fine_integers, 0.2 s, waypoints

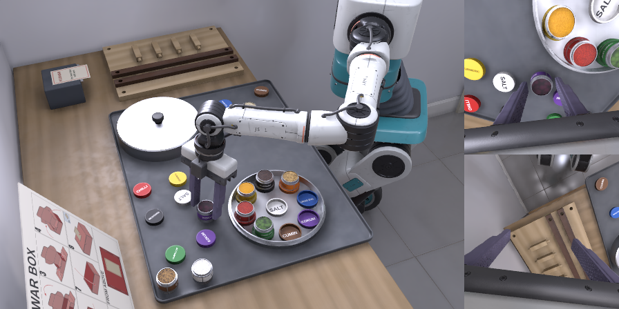R 514 -107 253, 0 0 -100, 0 100 0, 128. L 370 629 41, 6 13 -99, -92 40 0, 58. Base. Camera 100 1378 983, 19 -69 -69, -97 -25 -1
51423,-10670,25283,-4,31409,12,12800,37009,62883,4074,-16593,25234,1217,5753,0,0,0

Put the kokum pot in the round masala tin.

51426,-10671,25280,-4,31410,11,12800,36996,62888,3898,-16649,25195,1218,2115,-9,0,-1
